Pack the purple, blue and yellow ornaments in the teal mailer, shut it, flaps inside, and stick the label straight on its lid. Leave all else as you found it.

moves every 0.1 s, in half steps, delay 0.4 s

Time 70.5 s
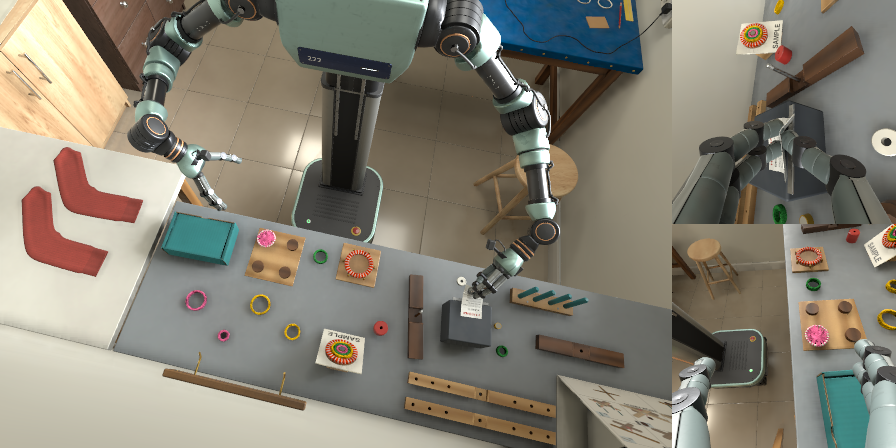C567 R432736379566574486480500402126t500425646i512574647m488574646e390700467 L604757313433547442509582557000t500505646i512492646m488494647e631701420

L372484491504494501500
L370492491504492501500
L366492490502492498500
L364492490504494499500
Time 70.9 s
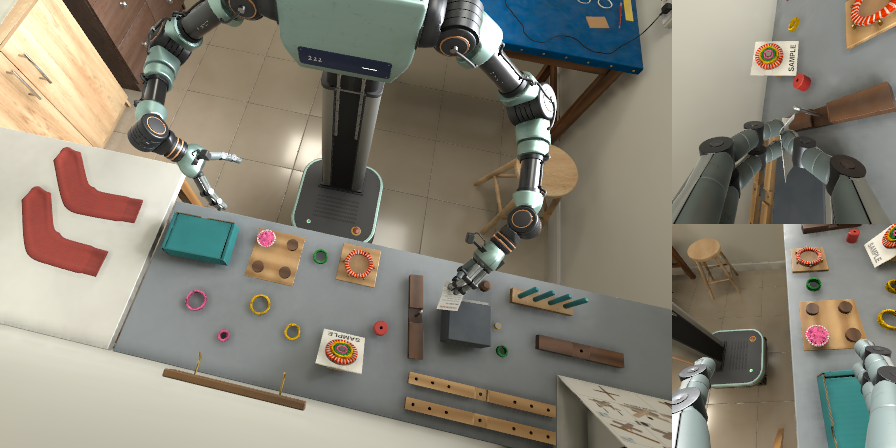C567 R432736379566574486480500402126t500425646i512574647m488574646e390700466 L586745312435549442508580559000t500505646i512492646m488494647e633700423

L372492491504494499500t500493497i500506498m500506497
L387492494504494499500t500494497
L413494497i500505498
L441496498500498500500m500505498
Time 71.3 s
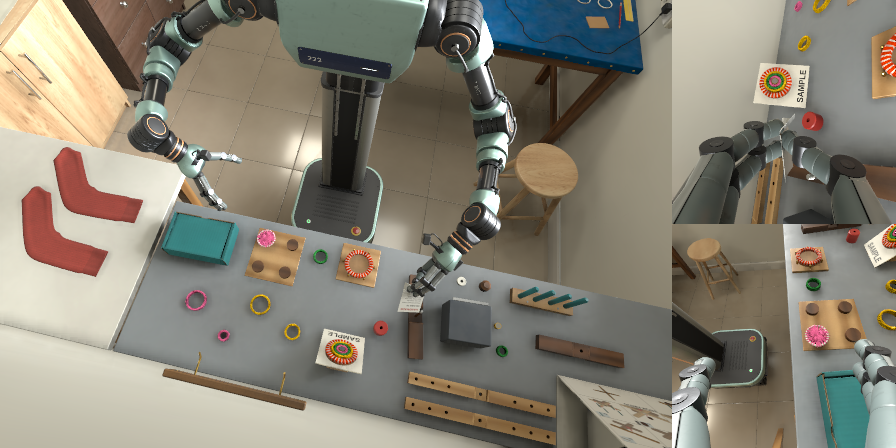C567 R432736379566574486480500402126t500425646i512574647m488574646e390700466 L555742309438550440504579562000t500505646i512492646m488494647e611718421

L464498500500498500500
L482498501
hold
L502500500
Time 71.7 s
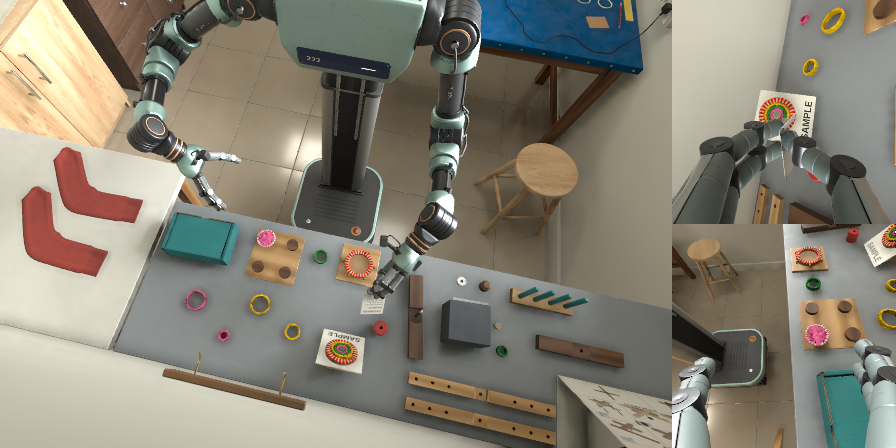C567 R432736379566574486480500402126t500425646i512574647m488574646e390700467 L531741307441553439502577564000t500505645i512492647m488494647e583728418

hold
hold
B499496499
L502498502 B498488497
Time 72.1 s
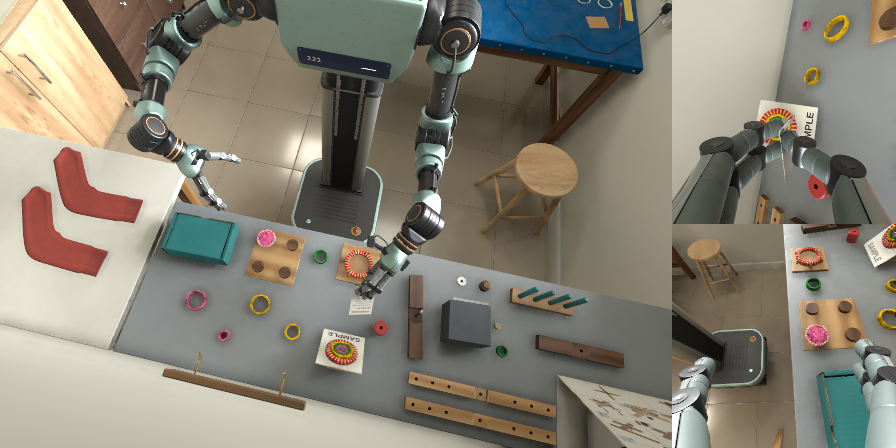C567 R432736379566574486480500402126t500425646i512574647m488574646e390699467 L525740306441553438502577564000t500505645i512492647m488494647e576729418

B496478496
B494469494
B491460491
B490452489
B489444488
